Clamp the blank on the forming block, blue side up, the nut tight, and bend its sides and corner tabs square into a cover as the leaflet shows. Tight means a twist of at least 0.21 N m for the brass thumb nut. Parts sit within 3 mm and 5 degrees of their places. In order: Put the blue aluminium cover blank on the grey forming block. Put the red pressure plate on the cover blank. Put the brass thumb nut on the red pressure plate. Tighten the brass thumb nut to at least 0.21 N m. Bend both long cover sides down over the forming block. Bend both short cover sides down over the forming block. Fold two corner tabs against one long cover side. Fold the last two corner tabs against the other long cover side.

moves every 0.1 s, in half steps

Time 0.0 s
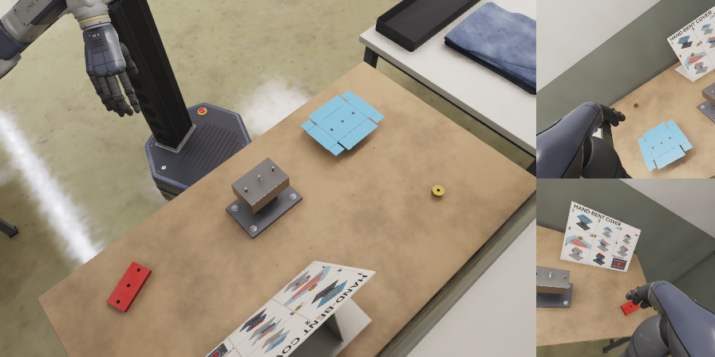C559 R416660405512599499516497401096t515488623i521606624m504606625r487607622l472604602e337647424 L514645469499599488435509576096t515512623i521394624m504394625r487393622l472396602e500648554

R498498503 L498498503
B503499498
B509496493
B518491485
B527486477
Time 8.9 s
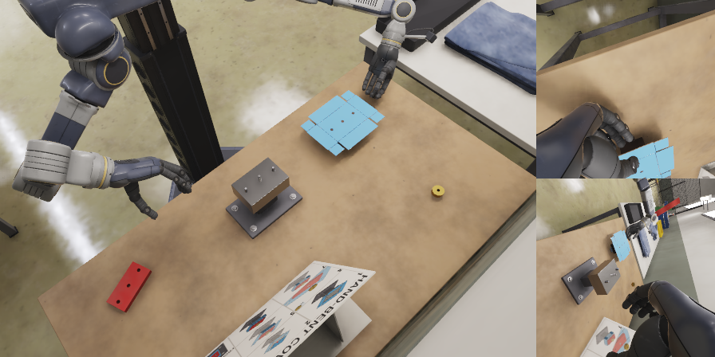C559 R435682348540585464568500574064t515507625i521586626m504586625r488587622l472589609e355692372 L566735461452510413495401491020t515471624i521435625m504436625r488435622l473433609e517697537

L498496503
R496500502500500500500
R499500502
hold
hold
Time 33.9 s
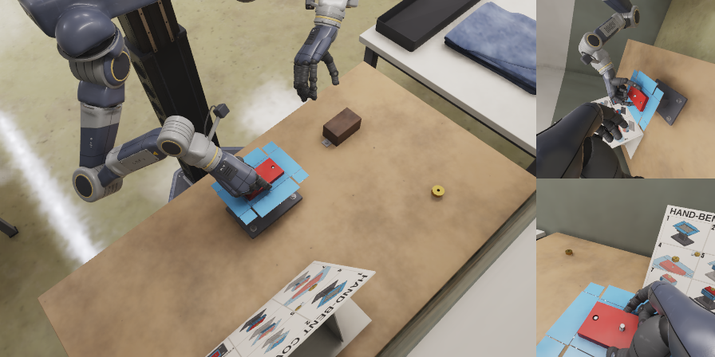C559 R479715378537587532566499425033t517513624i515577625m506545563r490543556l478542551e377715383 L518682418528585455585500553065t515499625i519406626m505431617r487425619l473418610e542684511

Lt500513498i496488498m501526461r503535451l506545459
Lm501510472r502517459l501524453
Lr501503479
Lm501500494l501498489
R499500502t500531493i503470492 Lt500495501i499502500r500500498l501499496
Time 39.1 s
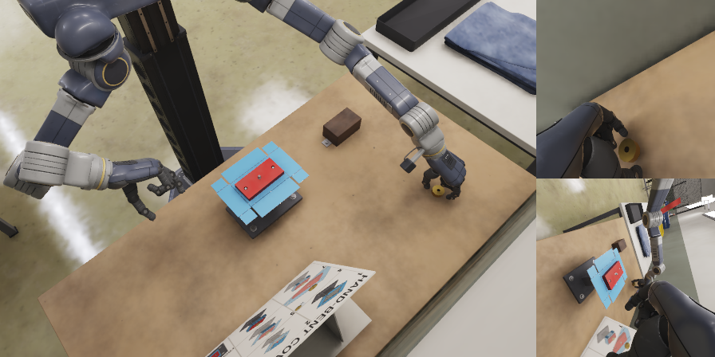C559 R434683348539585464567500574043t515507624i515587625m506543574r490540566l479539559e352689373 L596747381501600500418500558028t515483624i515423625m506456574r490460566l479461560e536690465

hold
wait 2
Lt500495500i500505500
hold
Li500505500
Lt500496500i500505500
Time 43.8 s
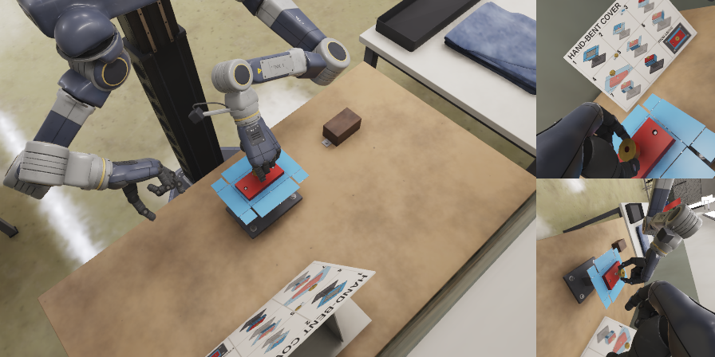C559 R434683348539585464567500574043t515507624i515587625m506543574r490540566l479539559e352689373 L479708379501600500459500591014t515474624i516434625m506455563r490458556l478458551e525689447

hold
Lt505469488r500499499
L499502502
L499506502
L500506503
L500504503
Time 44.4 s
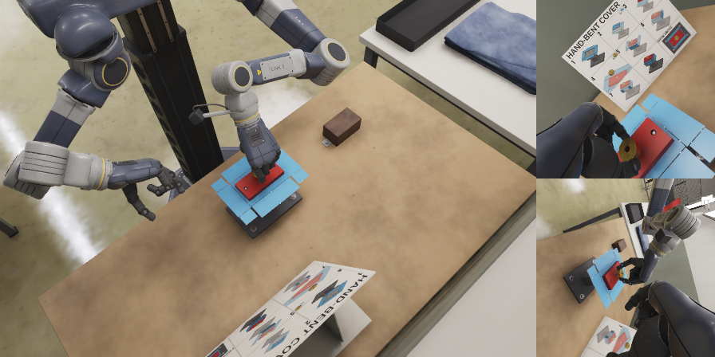C559 R434683347539585464567500574043t515507624i515587625m506543574r490540566l479539559e352689373 L479709378501600500459500591014t517474624i516434625m506455563r490457556l478458551e524689447

L500504503
L500504503
L499504502
L499502502
hold
L499504502
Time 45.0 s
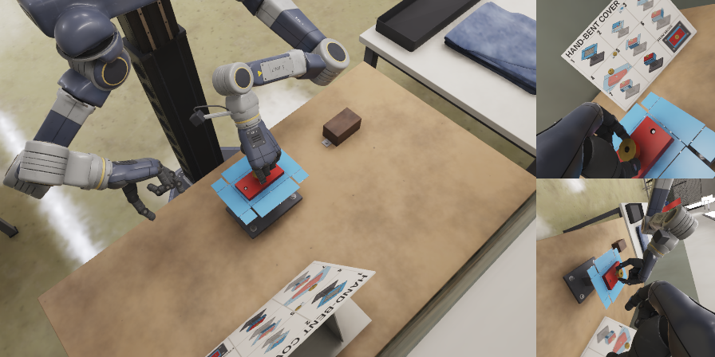C559 R434683348539585464567500574043t515507624i515587625m506543574r490540566l479539559e352689373 L479710378501600500458500591014t516474624i516435625m506455563r490457556l478458551e524690447

hold
L500498503
hold
L499500502
hold
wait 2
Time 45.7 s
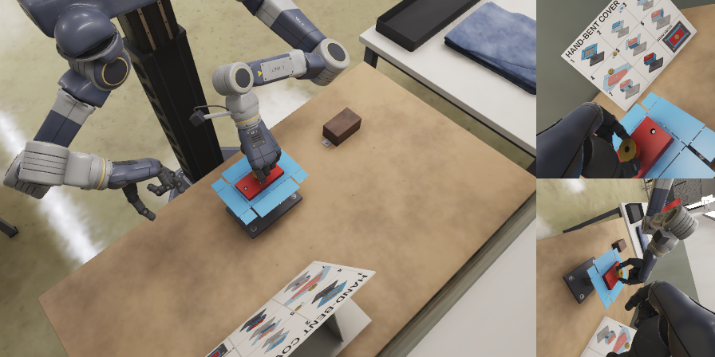C559 R434683348539585464567500574043t515507624i515587625m506543574r490540566l479539559e352689373 L479710378501600500459500591014t516474624i516435625m506455563r490457556l478458551e524690447

L499500502498520499500
L499500502498538499500
L499500502499546502500
L499500502499546502500
L499500502500546500500
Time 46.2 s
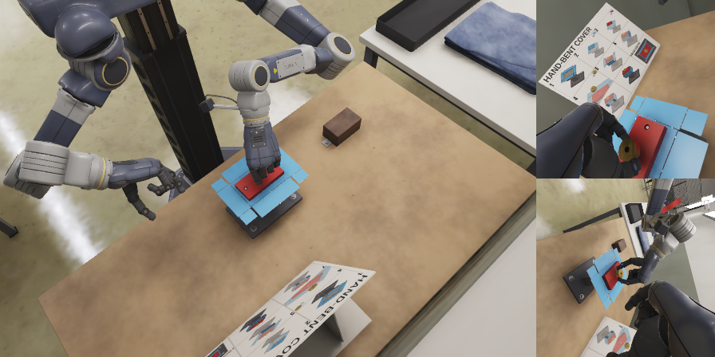C559 R434683348539585464567500574043t515507624i515587625m506543574r490540566l479539559e352689373 L479710378501600499493501600014t517474624i516435625m506455563r490457556l478458551e529691454

L499500502500546500500e519498525
L499498502500546500500
L499498502499542502500
L499500502499526502500
hold
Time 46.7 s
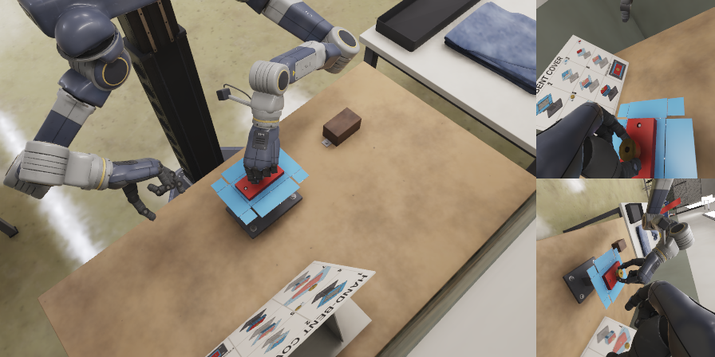C559 R434683348539585464567500574043t515507624i515587625m506543574r490540566l479539559e352689373 L479710378501600499526501596014t517474624i516435625m506455563r490457556l478458551e532691459

L499498502500502500500t502468488
hold
hold
L499500502t501476492i503523491
Lt500492498i501508498
Lt500501500i500499500
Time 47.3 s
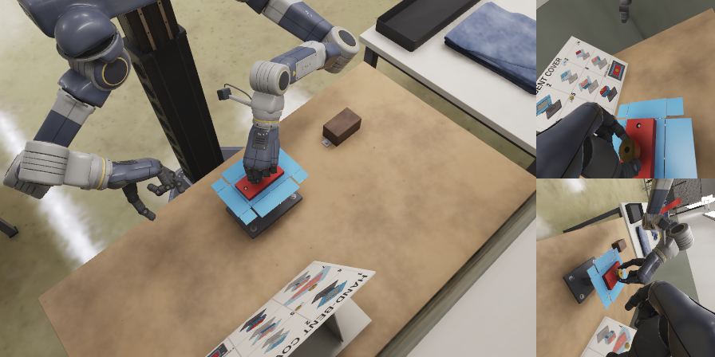C559 R434683348539585464567500574043t515507624i515587625m506543574r490540566l479539559e352689373 L479710378501600499527501596015t516475624i515434625m506455563r490457556l478458551e532691459

Lt501502500i501498500
Lt501502500i501497500
Lt501503500i501496500
Lt500508500i500491500m500501505r500502504l500501501
Lt498506500i499493500m500502507r500501504l501502505
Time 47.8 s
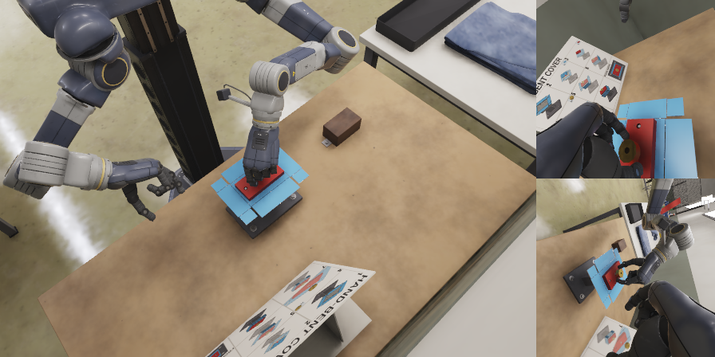C559 R434683347539585464567500574043t515507624i515587625m506543574r490540566l479539559e352689373 L479710378501600499527501596023t517480624i516429625m506456564r490458556l478458551e532691458

Lt498503500i499495500m500502508r500502507l500501504
Lm500500506r500501505l500501503
L501498506m500499504r500500504l500500502
L501496520r500500502
L501496533502500501500r500500502l500500502
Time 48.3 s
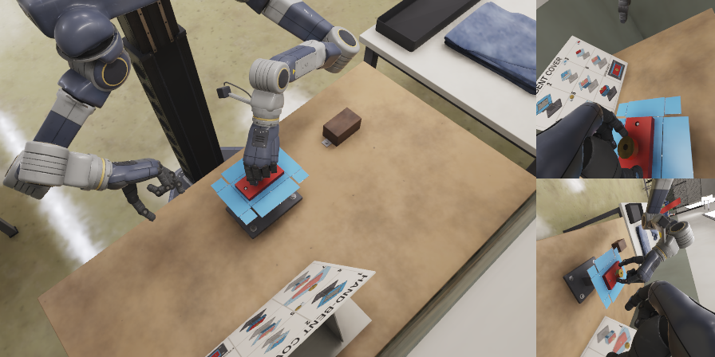C559 R434683347539585464567500574043t515507624i515587625m506543574r490540566l479539559e352689373 L479710380501600499527501596028t515483624i515424625m506456573r490459564l478460557e532691460

L491496533m500500501r500500502e507502515
L480498528r500500502l500500502e504500505
L481500531i501507500
L493500534500500500500i501508500
L514500532i501506500l501501501
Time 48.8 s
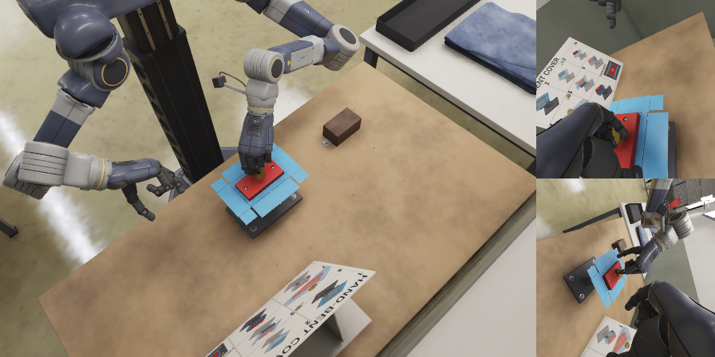C559 R433683348539585464567500574043t515507624i515587625m506543574r490540566l479539559e352689373 L477710388500600499527500596028t515483624i515424626m506456574r490460566l478460559e533692463

L529500525i500504500
L536500511
L538500495
L532500479i498497500
L521500466i498494500
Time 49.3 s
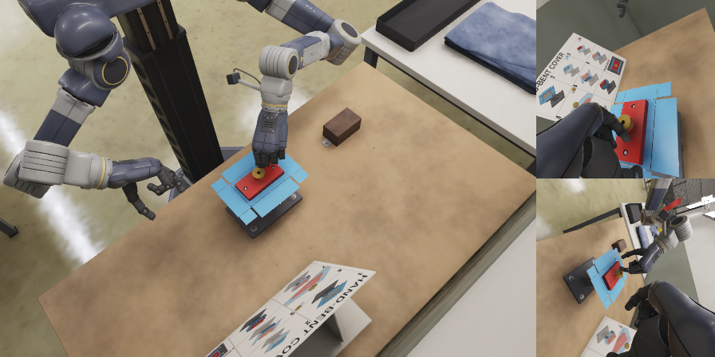C559 R434682348539585464567500574043t515507624i515587625m506543574r490540566l479539559e352689373 L484709389500600500527500596023t515483624i516434625m506456574r490460566l479461560e535693469

L504500463i498489501
L486502468i498485501
L467502481i498482502
L453500494i499484501e493492475
L449500510i500492500
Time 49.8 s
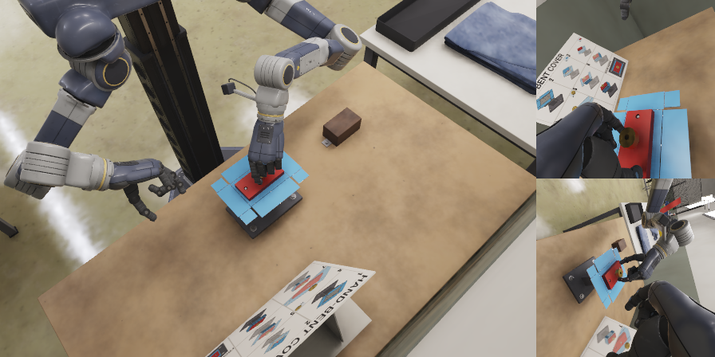C559 R434683347539585464567500574043t515507624i515587625m506543574r490540566l479539559e352689373 L480710382500600500526500597032t515483624i513416625m506456574r490460566l479461560e534691462

L461498521i502500500
L482500529i502502500
L498500530i501506500
L514500529i501507500
L527500524i500507500
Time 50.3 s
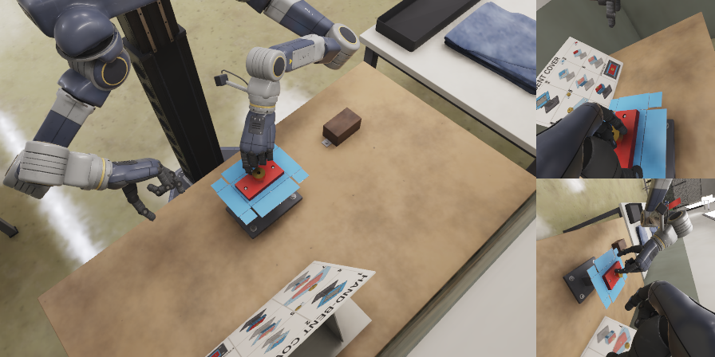C559 R434683347539585464567500574043t515507624i515587625m506543574r490540566l479539559e352689373 L477710389500600499527501596030t515483624i516419625m506456574r490460566l479461560e533693465

L536500511i500507500
L542498496i498506500
L538500478
L527502465i497495500
L505502465i497490501
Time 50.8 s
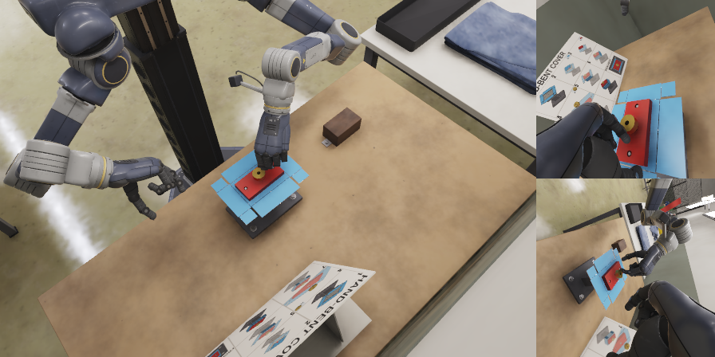C559 R434682348539585464567500574043t515507624i515587625m506543574r490540566l479539559e352689373 L486710386500600499526501596022t515483624i516436624m506456574r490460566l479461560e535693468

L485502470i497486501e498488472
L467500481i498484502
L453500494i498484501
L449500510i500491500
L461498521i501499500
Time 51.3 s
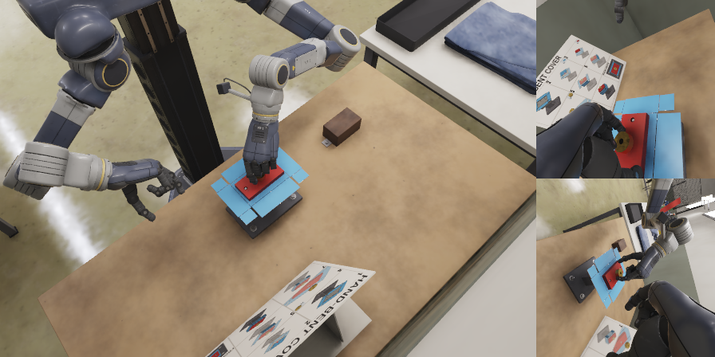C559 R434683347539585464567500574043t515507624i515587625m506543574r490540566l479539559e351689373 L479710383500600500526500597032t515483624i513416625m506456574r490460566l479461560e533692462

L480498528i502502500
L498500530i502506500
L515500530i501507500
L527500524i500507500
L536500511i499506500
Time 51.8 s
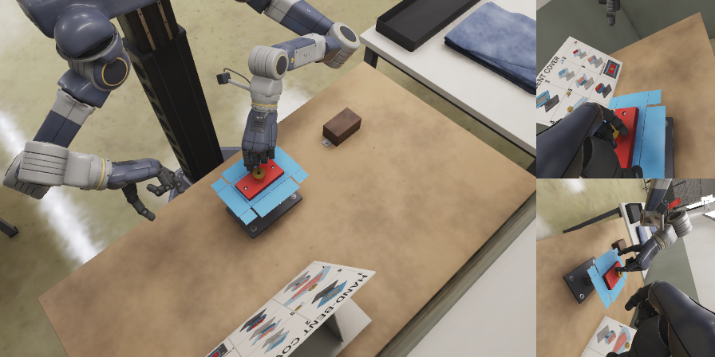C559 R433683348539585464567500574043t515507624i515587625m506543574r490540566l479539559e352689373 L479710390500600500528500596029t515483624i517423626m506456574r490460566l479461560e534694466

L542500496i498505500
L538500478i498500500e508488503
L527502465i497495500
L505502465i497490501
L485502470i497486501
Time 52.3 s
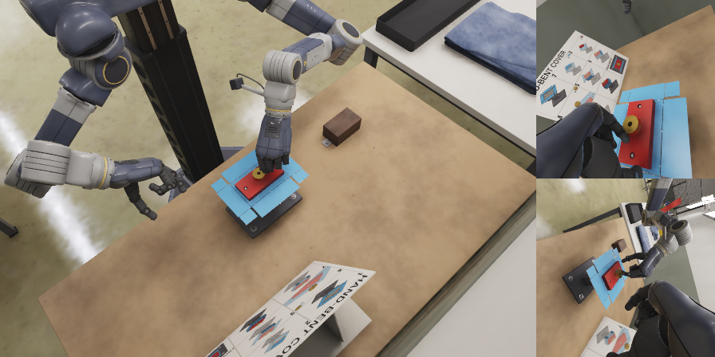C559 R435683348539585464567500574043t515507624i515587625m506543574r490540566l479539559e352689373 L486710385500600500526500597023t515483624i515434624m506456574r490460566l479461560e535692467

L467500481i498484502
L453500494i499485501
L449500510i500492500
L461498521i502500500
L482498529i502503500
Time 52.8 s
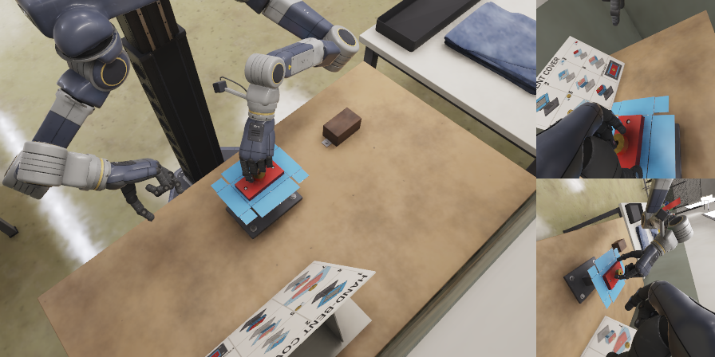C559 R433683347539585464567500574043t515507624i515587625m506543574r490540566l479539559e351689373 L476710385500600500527500596032t515483624i514416625m506456574r490460566l479461560e533692461

L498500530i501506500
L515500528i501506500
L527500524i500506500e514502532
L535500513i499506500
L542500496i498506499
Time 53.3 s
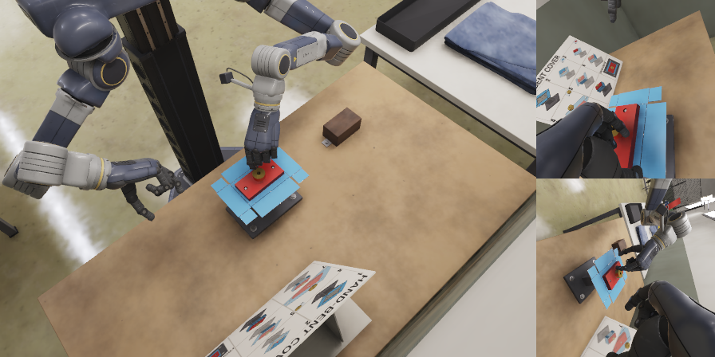C559 R433682348539585464567500574043t515507624i515587625m506543574r490540566l479539559e352689373 L480710391500600500528500596026t515483624i517427625m506456574r490460566l479461560e535694468

L538500478i498501500
L527500465i497496500
L505502465i497490501
L487502466i497486502
L483500466i498484502
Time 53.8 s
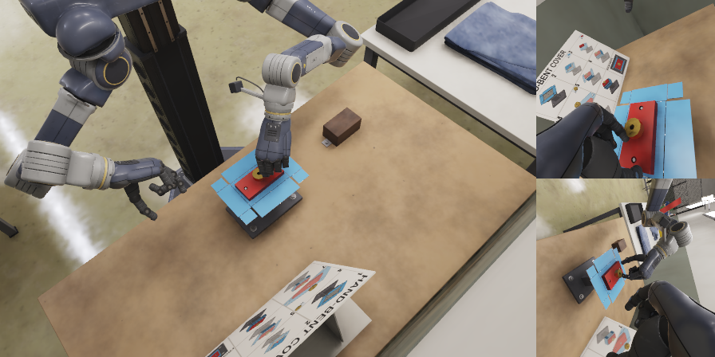C559 R435683348539585464567500574043t515507624i515587625m506543574r490540566l479539559e352689373 L485710383500600500526500597026t515483624i514428625m506456574r490460566l479461560e535692465

L484498467i499485501
L491498481i500492500
L498498496i501501500
Li501505500
hold
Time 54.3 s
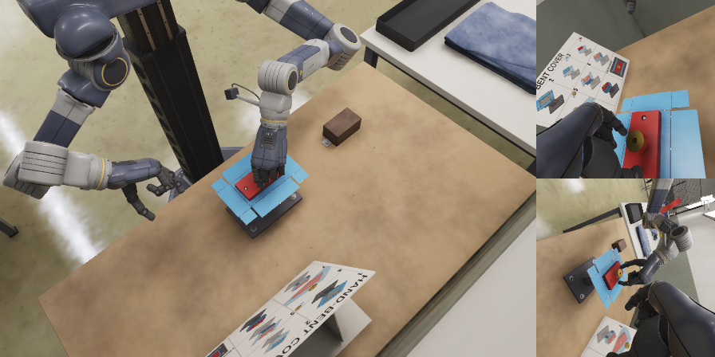C559 R434683348539585464567500574043t515507624i515587625m506543574r490540566l479539559e352689373 L484710379500600500526500596029t515483624i514422626m506456574r490460566l479461560e534691461

Li501503500
hold
L496498509
L493498524
L486500527
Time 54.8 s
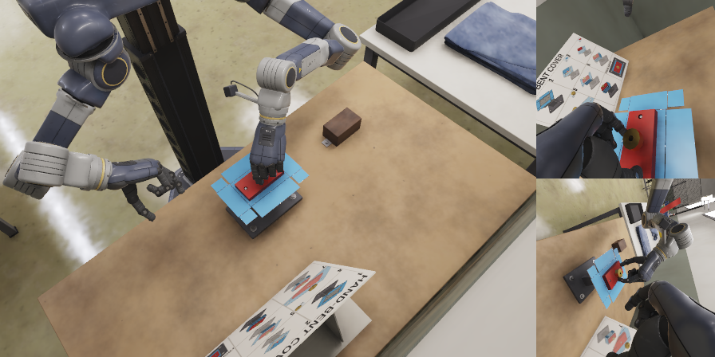C559 R434683347539585464567500574043t515507624i515587625m506543574r490540566l479539559e352689373 L483710381500600499526501596030t515483624i515421626m506456574r490460566l479461560e534691462

L475500519
L466500517i501505500e497498490
L467500523i501508500
L481500531i501509499
L497500535i501509499
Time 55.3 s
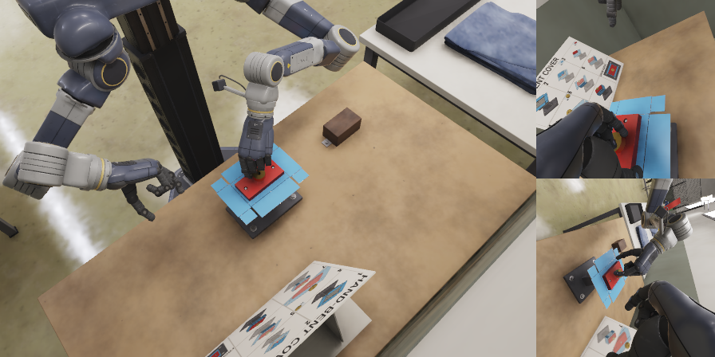C559 R433683347539585464567500574043t515507624i515587625m506543574r490540566l479539559e352689373 L476710387500600499527500596028t515483624i515424625m506456574r490460566l479461560e533692462

L517498532
L528500522
L535500510
L536500494i499499500
L528500478i498496500
